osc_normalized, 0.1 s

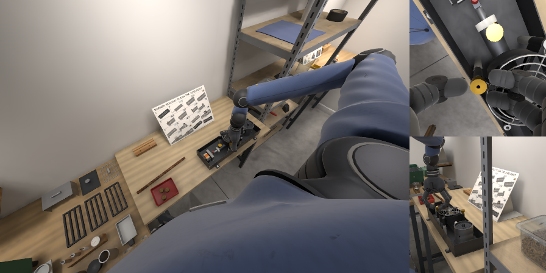R 484 -384 954, 0 0 -100, 94 -34 0, 24, tips 0 -24 159, 15 23 160, -15 22 160. Base. Head -24 55. Camera 121 -38 1723, 52 -23 -82, -41 -91 0

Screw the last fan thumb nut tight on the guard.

[-0.002, -0.001, -0.001, 0.000, 0.000, 0.000, 0.68, 0.000, 0.005, -0.007, 0.000, 0.000, 0.000, 0.000, 0.000, 0.000, 0.000, 0.000, 0.000, 0.000, 0.000]
